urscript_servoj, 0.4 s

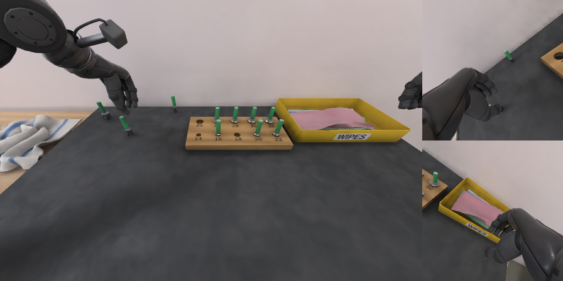R joints 138 73 -74 98 -94 98 -154, 521 -418 159, 0 0 -100, 100 -5 0, 31, tips 15 24 124, 21 70 125, 4 70 125, -13 71 122, -28 72 109. L joints 136 48 -88 96 82 -84 48, 621 227 107, 0 -1 -100, -100 1 0, 24, tips 14 -27 124, 21 -66 125, 3 -67 125, -13 -67 121, -28 -68 109. Torso joints 72. Base. Head 0 22. Camera 274 -1 304, 73 0 -68, 0 -100 0
servoj([2.4141, 1.2792, -1.2842, 1.7090, -1.6321, 1.7055, -2.6859]) # right
rq_move(172) # right
set_thumb([0.015, 0.024, 0.124]) # right
set_index([0.021, 0.070, 0.125]) # right
set_middle([0.004, 0.070, 0.125]) # right
set_ring([-0.013, 0.071, 0.122]) # right
set_little([-0.028, 0.072, 0.109]) # right
servoj([2.3819, 0.8455, -1.5293, 1.6760, 1.4319, -1.4643, 0.8308]) # left
rq_move(191) # left
set_thumb([0.014, -0.027, 0.124]) # left
set_index([0.021, -0.066, 0.125]) # left
set_middle([0.003, -0.067, 0.125]) # left
set_ring([-0.013, -0.067, 0.121]) # left
set_little([-0.028, -0.068, 0.109]) # left
set_torso([0.072])
set_base([0.000, 0.000, 0.0000])
set_head([0.0012, 0.3799])

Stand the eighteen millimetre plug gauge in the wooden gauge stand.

servoj([2.4114, 1.2797, -1.2859, 1.7102, -1.6331, 1.7031, -2.6854]) # right
set_thumb([0.015, 0.023, 0.124]) # right
servoj([2.3643, 0.9176, -1.5526, 1.6778, 1.4213, -1.4267, 0.7775]) # left
set_thumb([0.015, -0.028, 0.124]) # left
set_index([0.021, -0.066, 0.126]) # left
set_middle([0.004, -0.067, 0.125]) # left
set_base([0.000, 0.000, 0.0003])
set_head([0.0003, 0.3818])
